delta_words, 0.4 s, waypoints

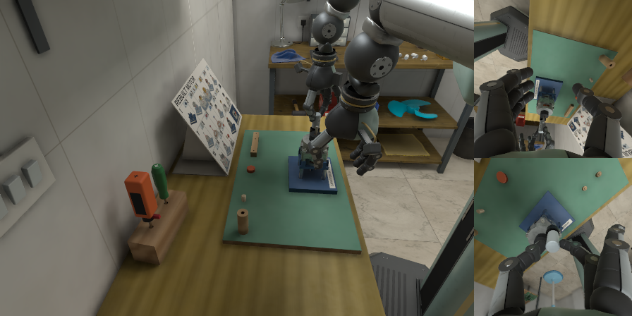R 218 402 777, 1 100 -1, 75 0 66, 20, tips 0 -20 145, 23 92 138, 0 17 146, -23 92 138. L 199 373 501, 0 99 17, -100 0 -3, 64, tips 0 42 145, 23 -40 146, 0 -40 147, -23 -40 146. Base. Camera 1459, -2 58 82, 100 4 0

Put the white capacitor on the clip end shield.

R down 6 tipaway 0 close 15t500502499i500505496m500496499r500500500 L right 0 open 1t500500500i500500500m500500500r500500500 B500500500
